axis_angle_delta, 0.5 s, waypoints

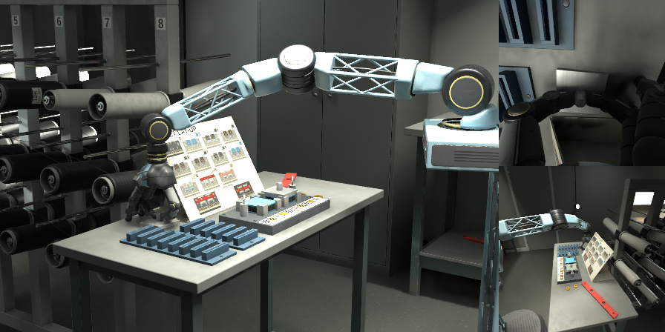R 945 135 872, 0 0 -100, 92 -40 0, 14, tips 0 -22 157, 30 97 175, 0 15 159, -30 100 174. Base. Camera 256 2115 1509, 20 -95 -22, -98 -20 0

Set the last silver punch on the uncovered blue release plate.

position: -7.6 2.9 6.0; rotation: 0.01 -0.15 -0.99 0.5; gripper: 0.0; thumb: 0.0 0.9 -0.4; index: 0.0 -0.2 0.1; middle: 0.0 -1.6 -0.9; ring: 0.0 -0.6 0.2
base: 0.0 0.0 0.0
